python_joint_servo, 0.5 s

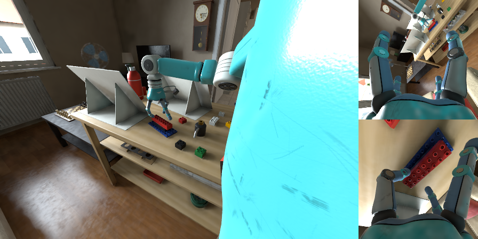R joints 29 50 -18 80 55 -97 -60, 466 -469 76, -2 0 -100, 33 95 0, 47, tips 0 -30 123, 95 0 110, 0 30 123, -96 0 108. L joints 26 48 17 101 -60 92 -150, 421 310 407, 13 -96 -26, -96 -7 -25, 126, tips 0 73 123, 73 0 123, 0 -73 123, -73 0 123. Torso joints 481. Base. Head -60 30. Camera 122 -78 339, 44 -75 -50, -86 -51 0
right.servo_j([0.498, 0.879, -0.310, 1.389, 0.960, -1.690, -1.040])
right.gripper.move(0.047)
right.move_thumb(0.000, -0.030, 0.123)
right.move_index(0.095, 0.000, 0.110)
right.move_middle(0.000, 0.030, 0.123)
right.move_ring(-0.096, 0.000, 0.108)
left.servo_j([0.457, 0.842, 0.304, 1.755, -1.043, 1.603, -2.617])
left.gripper.move(0.126)
left.move_thumb(0.000, 0.073, 0.123)
left.move_index(0.073, 0.000, 0.123)
left.move_middle(0.000, -0.073, 0.123)
left.move_ring(-0.073, 0.000, 0.123)
torso.move(0.481)
base.move(0.000, 0.000, 0.000)
head.move(-1.041, 0.528)

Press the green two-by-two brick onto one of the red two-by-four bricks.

right.servo_j([0.213, 1.058, -0.191, 1.883, 1.136, -1.726, -0.283])
right.move_index(0.097, 0.000, 0.108)
right.move_middle(0.000, 0.031, 0.123)
right.move_ring(-0.096, 0.000, 0.109)
head.move(-1.040, 0.528)
